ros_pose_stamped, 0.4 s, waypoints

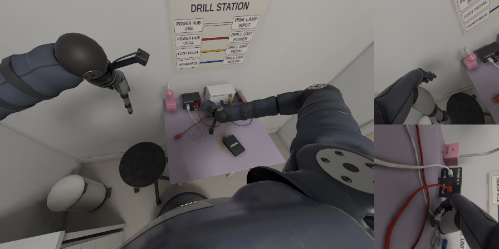R 563 -362 14, 40 -58 -71, 82 57 0, 0, tips 15 36 125, 16 58 126, 6 43 72, -10 40 64, -21 39 58. L 503 49 305, 0 0 -100, -100 0 0, 96, tips 15 12 123, 21 -106 124, 4 -106 125, -13 -107 122, -28 -104 102. Camera 118 -27 614, 54 -21 -82, -36 -93 0
right_pose: {position: {x: 0.5628, y: -0.3623, z: 0.0139}, orientation: {x: 0.427, y: 0.819, z: -0.179, w: 0.339}}
right_gripper: {position: 0.0000}
right_thumb: {thumb_x: 0.0152, thumb_y: 0.0362, thumb_z: 0.1246}
right_index: {index_x: 0.0164, index_y: 0.0584, index_z: 0.1257}
right_middle: {middle_x: 0.0063, middle_y: 0.0434, middle_z: 0.0720}
right_ring: {ring_x: -0.0100, ring_y: 0.0400, ring_z: 0.0638}
right_little: {little_x: -0.0213, little_y: 0.0393, little_z: 0.0577}
left_pose: {position: {x: 0.5032, y: 0.0489, z: 0.3052}, orientation: {x: 0.707, y: -0.707, z: 0.000, w: 0.000}}
left_gripper: {position: 0.0960}
left_thumb: {thumb_x: 0.0151, thumb_y: 0.0120, thumb_z: 0.1231}
left_index: {index_x: 0.0211, index_y: -0.1057, index_z: 0.1242}
left_middle: {middle_x: 0.0040, middle_y: -0.1062, middle_z: 0.1253}
left_ring: {ring_x: -0.0125, ring_y: -0.1069, ring_z: 0.1216}
left_little: {little_x: -0.0281, little_y: -0.1044, little_z: 0.1022}

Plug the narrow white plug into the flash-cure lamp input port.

right_pose: {position: {x: 0.5630, y: -0.3614, z: 0.0146}, orientation: {x: 0.430, y: 0.817, z: -0.180, w: 0.339}}
right_thumb: {thumb_x: 0.0162, thumb_y: 0.0417, thumb_z: 0.1221}
right_index: {index_x: 0.0165, index_y: 0.0524, index_z: 0.1234}
right_middle: {middle_x: 0.0063, middle_y: 0.0435, middle_z: 0.0674}
right_ring: {ring_x: -0.0099, ring_y: 0.0399, ring_z: 0.0592}
right_little: {little_x: -0.0208, little_y: 0.0393, little_z: 0.0542}
left_pose: {position: {x: 0.5031, y: 0.0490, z: 0.3053}, orientation: {x: 0.706, y: -0.708, z: 0.000, w: 0.000}}
